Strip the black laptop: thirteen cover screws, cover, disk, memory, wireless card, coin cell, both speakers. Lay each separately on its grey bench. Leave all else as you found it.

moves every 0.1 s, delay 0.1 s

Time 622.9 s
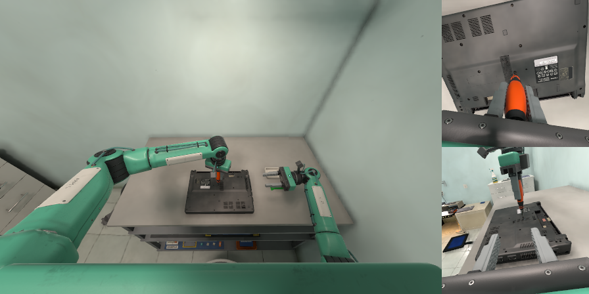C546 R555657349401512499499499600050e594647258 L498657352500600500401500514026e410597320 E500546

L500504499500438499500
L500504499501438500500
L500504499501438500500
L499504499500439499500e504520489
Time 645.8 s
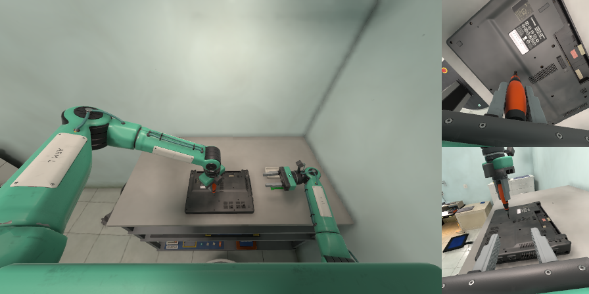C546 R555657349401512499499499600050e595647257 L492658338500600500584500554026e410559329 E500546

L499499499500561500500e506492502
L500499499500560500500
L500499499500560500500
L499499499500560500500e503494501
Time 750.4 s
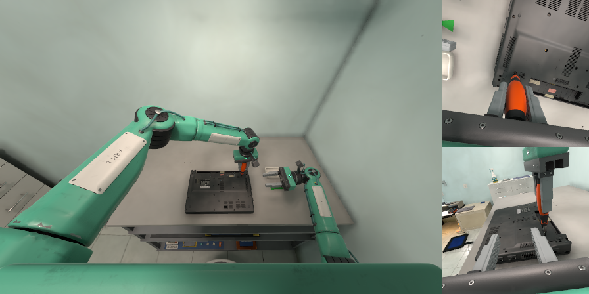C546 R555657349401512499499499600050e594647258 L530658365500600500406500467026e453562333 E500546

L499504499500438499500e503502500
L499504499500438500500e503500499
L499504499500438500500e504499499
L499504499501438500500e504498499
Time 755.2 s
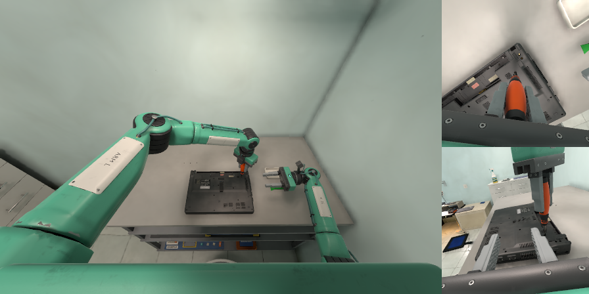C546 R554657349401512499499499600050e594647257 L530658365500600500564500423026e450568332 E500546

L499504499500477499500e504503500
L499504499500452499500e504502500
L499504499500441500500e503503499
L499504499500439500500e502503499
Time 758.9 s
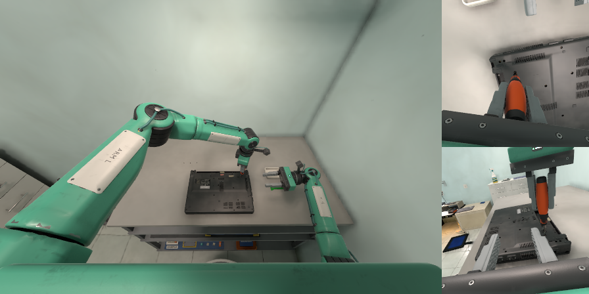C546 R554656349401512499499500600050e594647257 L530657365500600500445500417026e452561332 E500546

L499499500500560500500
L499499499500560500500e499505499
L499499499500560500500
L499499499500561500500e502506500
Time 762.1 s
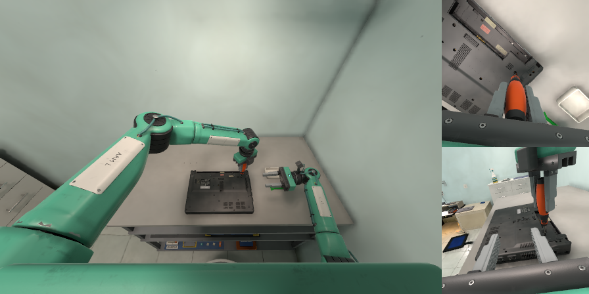C546 R554657349401512499499499600050e594647258 L530658365500600500570500572026e450566332 E500546

L499504499500439499500e503503500
L499504499499438499500e503503500
L499504498500438499500e502504500
L500504498500438500500e502503499
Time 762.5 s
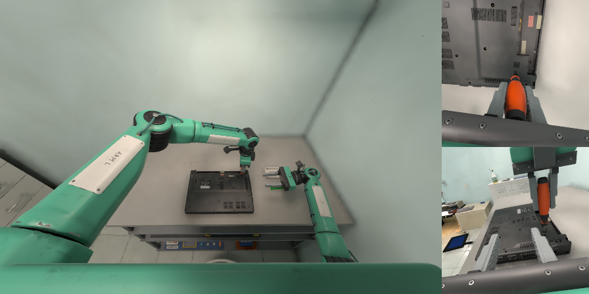C546 R555656349401512499499499600050e594647258 L530658365500600500488500599026e451565333 E500546

L500504498500439499500e504502500
L499504499500438499500e503502500
L499504498500438499500e502503500
L500504499500438499500e501501499
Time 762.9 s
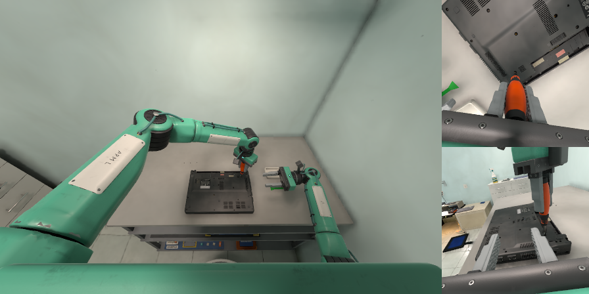C546 R555657349401512499499499600050e594647258 L530658365500600500415500553026e451564333 E500546

L500504499500438499500e504501500
L500504499500438499500e504501500
L500504499500439499500e504501500
L500504499500439499500
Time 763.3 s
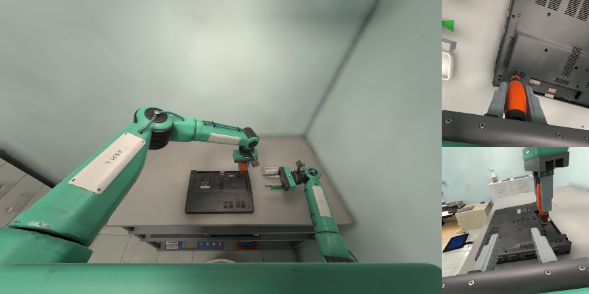C546 R555656349401512499499499600050e594647258 L530658365500600499406499467026e452563333 E500546

L499504499501438500500
L499504499501438500500e502500499
L499504499501438499500e504498500
L499504499500439499500e505498500
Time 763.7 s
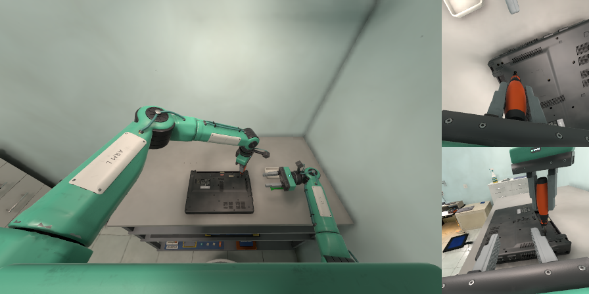C546 R554657349401512499499499600050e594647258 L530658365500600500467500405026e453561333 E500546

L499504499500443500500
L499501499500463500500
L499498499501485500500e504496500
L499497499
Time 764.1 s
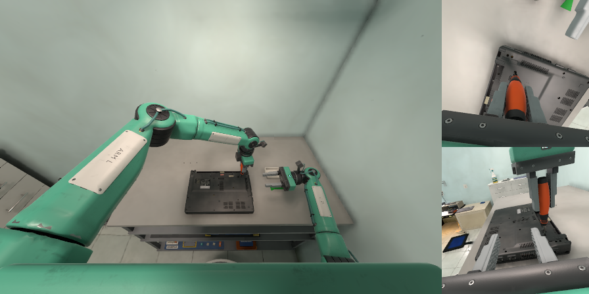C546 R554657349401512499499500600050e594647257 L530658365500600500521500402026e454559332 E500546

hold
hold
hold
L499499498500525500500
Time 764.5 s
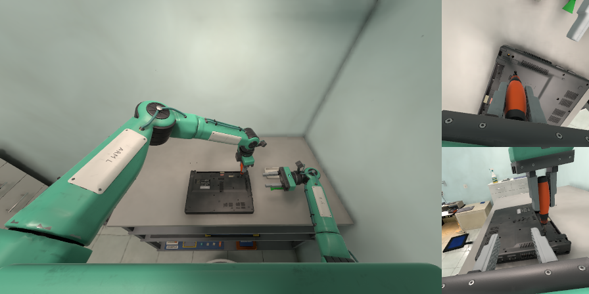C546 R554657349401512499499499600050e594647257 L530658365500600500522500402026e454559332 E500546

L499499498500550500500e499505500
L499499498500558500500
L499498499500560500500e498508500
L498499499499560500500e499508500
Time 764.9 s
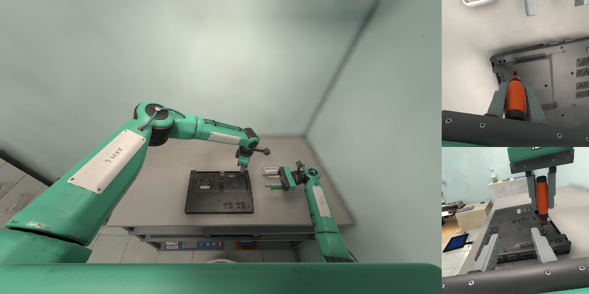C546 R554657349401512499499500600050e594647257 L530657365500600500444500417026e452560332 E500546

L498499500500560500500
L499499499500560500500e498506499
L499499499500561500500
L499499499500560500500e500504499
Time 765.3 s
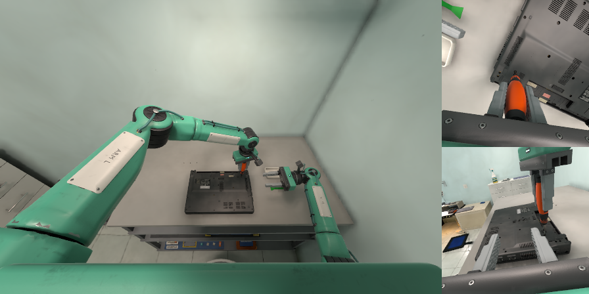C546 R554657349401512499499499600050e594647257 L529658365500600500400500492026e451563332 E500546

L499499498500559500500
L500498499500560500500e500504499
L499499499500561500500
L499499499500559500500e502505500
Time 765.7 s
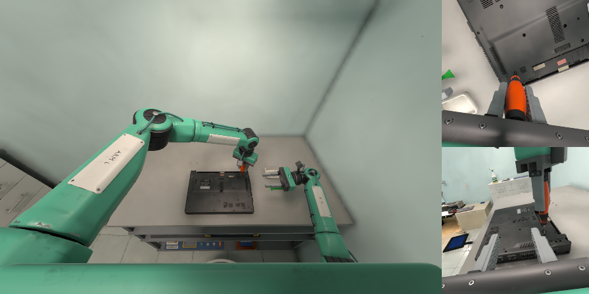C546 R554657349401512499499500600050e594647257 L530658365500600500431500573026e450564332 E500546

L499499499500559500500
L499499499500560500500e500503499
L499499499500560500500
L499499499501560500500e500502499
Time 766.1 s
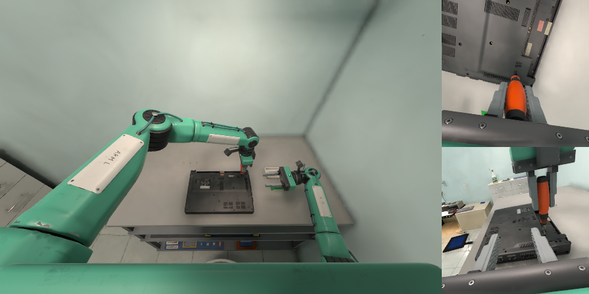C546 R554657349401512499499499600050e594647257 L530657365500600499513501599026e450565332 E500546

L499499499501560500500
L499498499500560500500e502504500
L499499499500560500500
L499498499500560500500e502503500
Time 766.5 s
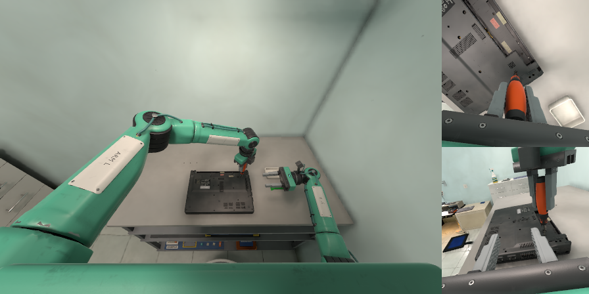C546 R554656349401512499499500600050e594647257 L530657365500600500585500552026e450566332 E500546

L499499499500560500500
L499499499500560500500e500502499
L499499499500560500500
L499498499500560500500e502502500
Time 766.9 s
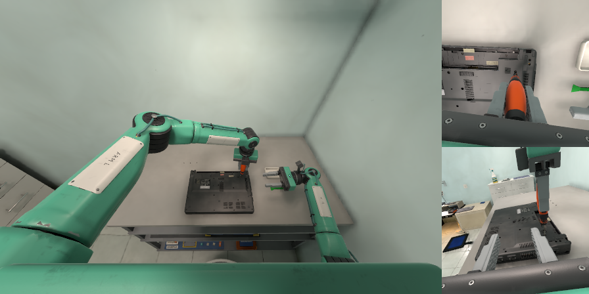C546 R554657349401512499499499600050e594647257 L530657365499600500594501465026e450567332 E500546

L499500499500556499500
L499502499500536499500
L499505499500508500500
L499504498500477500500e504501499
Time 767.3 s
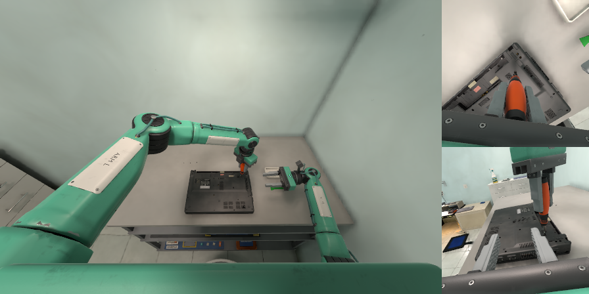C546 R554656349401512499499499600050e594647257 L530658365500600500564500424026e449568332 E500546

L499504498500453500500e503500499
L499504499500442500500e503502499
L499504499500438500500e503503499
L499504499500438500500e502503499
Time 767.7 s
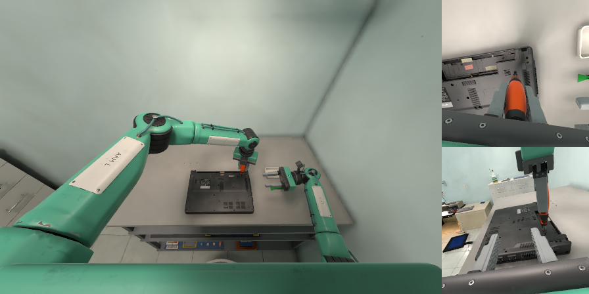C546 R554657349401512499499499600050e594647258 L530658365500600500599501490026e450567332 E500546

L498504499500438499500e501503500
L498504499500439499500e501503500
L499504499500438500500e503503499
L499504498500438500500e503502499
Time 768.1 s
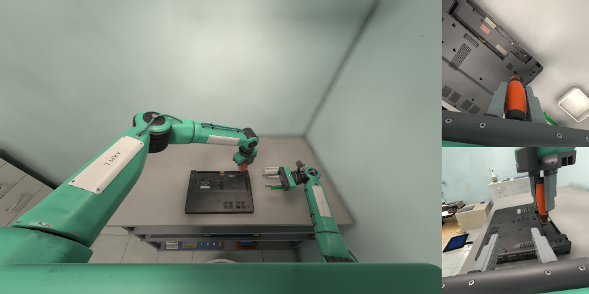C546 R555657349401512499499499600050e594647258 L530658365500600500570500571026e450566332 E500546

L499504498500438500500e502502499
L499504499500439499500e503503500
L499504499500439499500e503502500
L499504498500439499500e502502500
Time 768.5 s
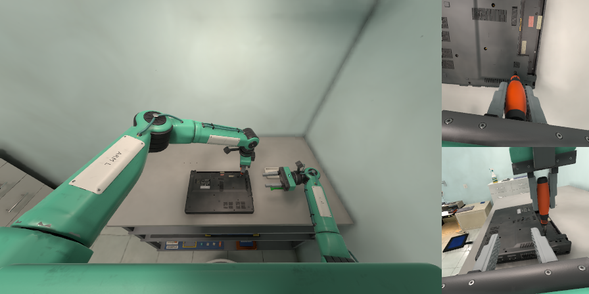C546 R554657349401512499499499600050e594647258 L530658365500600500488500599026e451565333 E500546

L499504498500438499500e502502500
L499504499500438499500e503502500
L499504499500438500500e502503499
L500504499500438500500e503502499
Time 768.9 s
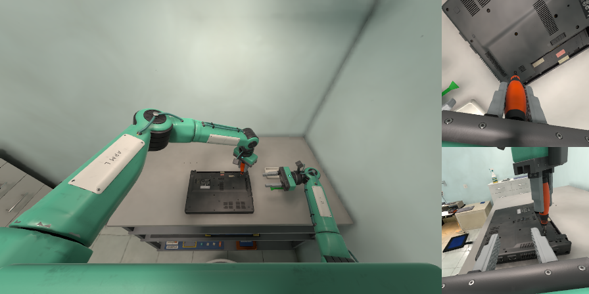C546 R555657349401512499499499600050e594647258 L530658365500600500415500553026e451564333 E500546

L499504499500439499500e503501500
L499504499500438499500e503500500
L499504499500438499500e503501500
L500504499500438500500e503501499
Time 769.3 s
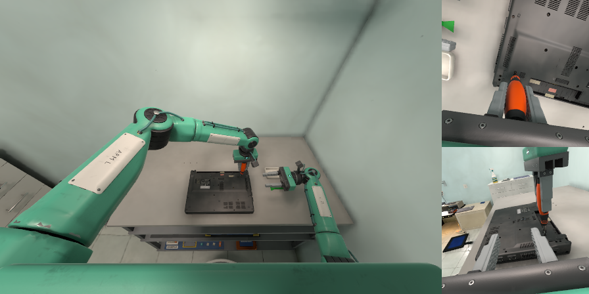C546 R555657349401512499499499600050e594647258 L530658365500600499406500466026e452563333 E500546

L500504499501439500500e503500499
L499504498501438500500e505500500
L499504499500438499500e503501500
L499504499500438499500e504501500
